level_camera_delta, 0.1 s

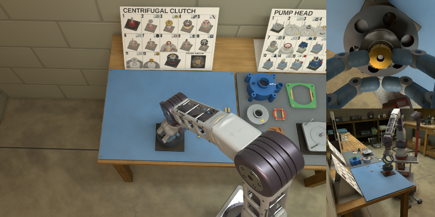R 39 1093 373, -1 100 0, 84 1 55, 22, tips 18 -19 131, 18 19 131, -18 9 127, -18 -9 128. Base. Camera 1199, 0 92 40, 100 0 0

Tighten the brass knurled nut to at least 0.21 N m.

R491501496500555501485t501503499i500489495m500501501r500499500 B500500500
